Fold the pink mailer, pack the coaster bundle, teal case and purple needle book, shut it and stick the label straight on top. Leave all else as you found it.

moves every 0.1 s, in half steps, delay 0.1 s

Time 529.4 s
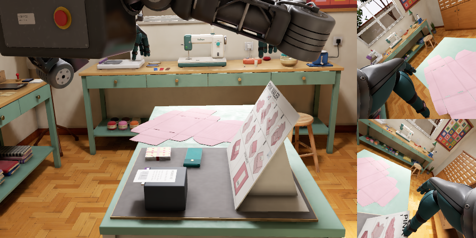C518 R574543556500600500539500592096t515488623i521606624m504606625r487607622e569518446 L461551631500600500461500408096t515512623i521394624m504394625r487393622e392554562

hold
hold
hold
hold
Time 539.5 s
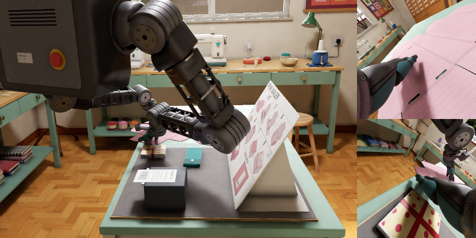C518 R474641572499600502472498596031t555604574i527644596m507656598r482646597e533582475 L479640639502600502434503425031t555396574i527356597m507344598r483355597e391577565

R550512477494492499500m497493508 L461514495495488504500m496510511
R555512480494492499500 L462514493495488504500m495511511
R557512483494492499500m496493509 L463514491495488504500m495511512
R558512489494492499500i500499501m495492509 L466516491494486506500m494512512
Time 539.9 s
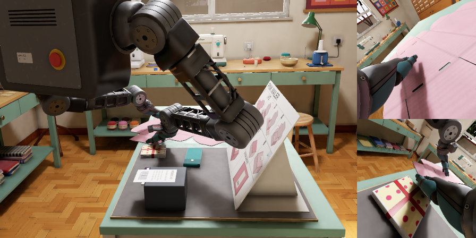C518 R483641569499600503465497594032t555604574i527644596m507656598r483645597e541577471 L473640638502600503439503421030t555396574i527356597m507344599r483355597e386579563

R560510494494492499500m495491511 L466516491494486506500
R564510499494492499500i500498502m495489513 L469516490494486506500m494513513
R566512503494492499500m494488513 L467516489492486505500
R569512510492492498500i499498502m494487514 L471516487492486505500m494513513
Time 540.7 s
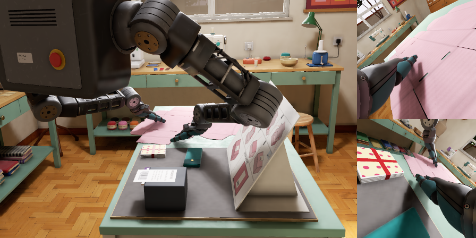C518 R509641575499600504451496587029t555604574i527642598m504654601r482645598e553564474 L464640636502600504453504412030t555396574i527356597m503345599r483355597e379583558

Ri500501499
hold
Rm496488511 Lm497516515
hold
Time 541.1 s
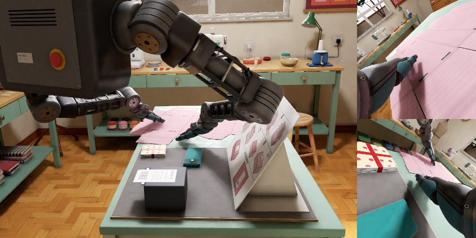C518 R513641577499600504449496586029t555604574i527643597m503653602r483645597e554563475 L464640635502600504455505411030t555396574i527356597m503345600r483355597e379583557

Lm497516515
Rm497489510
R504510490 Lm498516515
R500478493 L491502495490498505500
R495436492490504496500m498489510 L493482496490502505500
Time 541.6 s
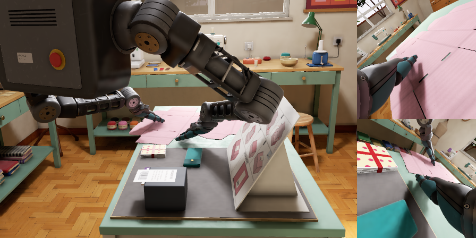C518 R513641577499600504449496586029t555604574i527643597m503653602r483645597e554563475 L464640636502600504455505411030t555396574i527356597m503346601r483355597e379583556

R480406497494508499500m500491508 L499468497491504504500
R464396506497510498500m503506495 L506464501493506503500m500512510
R452402506498510499500m503510491 L514468508496512502500m501508506
R446406507500512500500m503511490 L520476517497516501500m502491493
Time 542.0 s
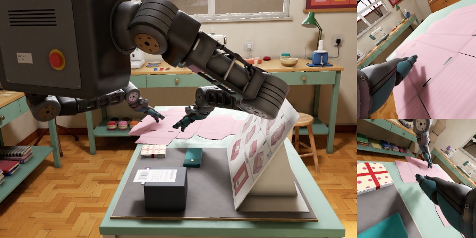C518 R509625576500600501453500588024t555604574i527643597m501643612r483645598e557559475 L464634635501600501452501412022t555396574i527356597m501361615r483355597e378582559

R433432506499514502500 L523486519497520501500m502486488
R414462503499518502500 L527488517500520500500m502486487
R398488501500522500500 L527488517500518500500m501494493
R394502496500522500500 L527488517500518500500m501497496
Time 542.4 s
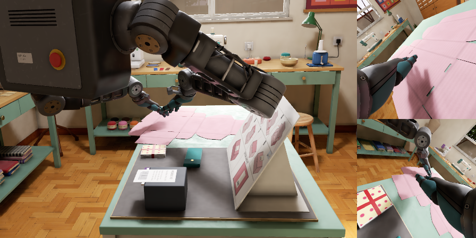C518 R495610577500600500462500593030t555604574i527643597m504654602r482645598e555561479 L468630639500600500441500419028t555396574i527356597m504350606r483355597e382579564

R405524494500518500500 L523494516500514500500m500498498
R420550493500514500500e450542521 L516504512500510500500
R437574492 L510518504
R451586491500502500500 L506526501
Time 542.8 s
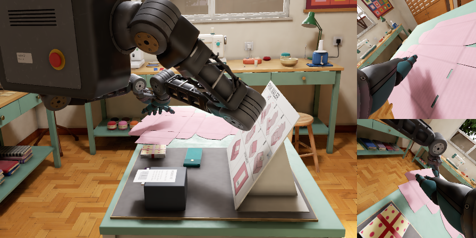C518 R476615576500600500476500597030t555604574i527643597m504654602r482645598e543571485 L473629642500600500433500426029t555396574i527356597m504346602r483355597e386575567

R469582493 L503530499
R483570497 L500530500
R494560501 L500530500
R500556500 L500530500
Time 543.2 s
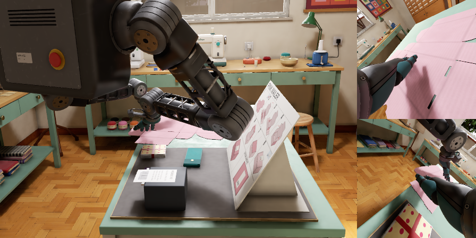C518 R468631574500600500476500597030t555604574i527643597m504654602r482645598e536577484 L474635642500600500432500426029t555396574i527356597m504346602r483355597e388575567

R501538498 L500522500
hold
Lm500501501
R502500501500502500500
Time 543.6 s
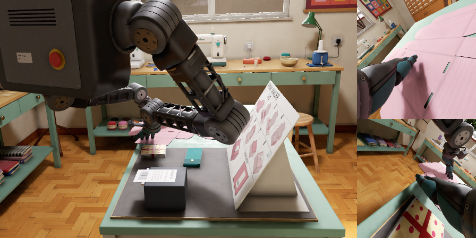C518 R468639574500600500476500597030t555604574i527643597m504654602r482645598e534578483 L474639642500600501432501426030t555396574i527356597m504345600r483355597e389576566

R500500500
Lm501502503
Lm501503503
R500502500 L498504499
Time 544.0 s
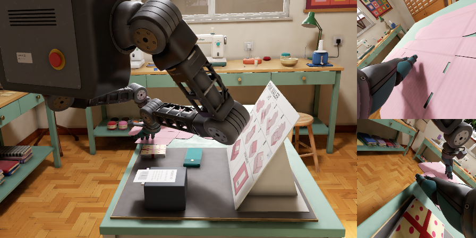C518 R468639574500600500477500597030t555604574i527643597m504654602r482645598e534579483 L474639642500600501433501426030t555396574i527356597m504345600r483355597e389576566

R500506500 L498508499m500501501
R500510500 L498510499m500503504
R501512498m500500499
R501512498 L499508497m500505506
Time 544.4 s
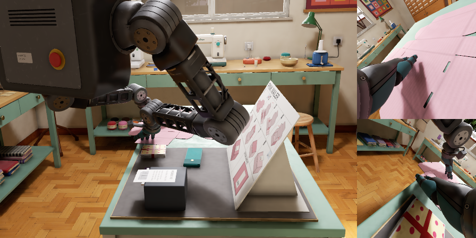C518 R468640574500600501477499597030t555604574i527643597m504655601r482645598e534579483 L474639642501600501433501426031t555396574i527356597m505344599r483355597e389576566

Rm500498502 L499510497
R501508498m500498502
R501508498 Lm500506507
Rm500498503 Lm500507507
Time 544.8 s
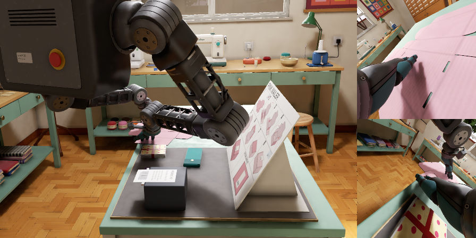C518 R468641575500600502477498597031t555604574i526643597m504656598r482645597e533579482 L474640643501600502433502426031t555396574i527356597m504344599r483355597e389576566

Rm500495506 Lm500507508
Rm500495507 Lm500508508
Rm500496505
Rm500496505 Lm500508509
R516508489496496500500m500495506 L487510494493498503500
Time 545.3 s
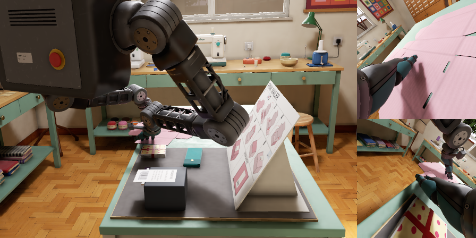C518 R468641575500600503477498597031t555604574i527643597m505656599r482645597e533579482 L474639643501600503433503426030t555396574i527356597m504345600r483355597e389576566

R534510479494492499500m500494507 L477512491493494503500
R547510473494492499500 L471512487495490504500m499509510
R552510473494492499500m498493508 L470512484495488504500
R555510475496492500500m497492509 L467512485495488504500m497511511
